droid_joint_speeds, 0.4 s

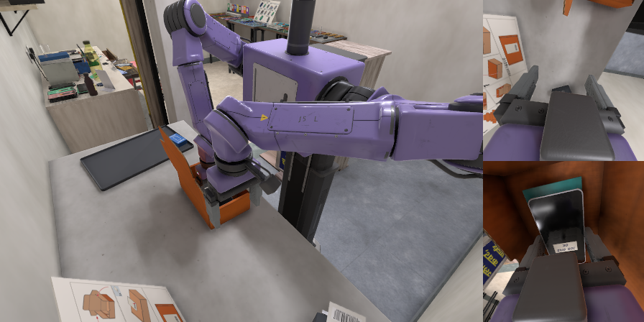R joints 129 -12 33 119 -56 -25 4, 334 -37 838, 1 0 -100, 100 4 1, 79. L joints 140 60 48 126 -40 -97 -3, 402 233 1053, 0 2 -100, -100 -4 0, 94. Torso joints 781. Base. Camera 577 529 1465, -42 -66 -63, -84 54 0

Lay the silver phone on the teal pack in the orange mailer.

[-0.01, 0.01, 0.00, -0.01, 0.00, 0.00, -0.01, 0.00, 0.00, 0.00, 0.00, 0.00, 0.00, 0.00, 0.00, 0.00, 0.000, 0.000, 0.000, 0.000]
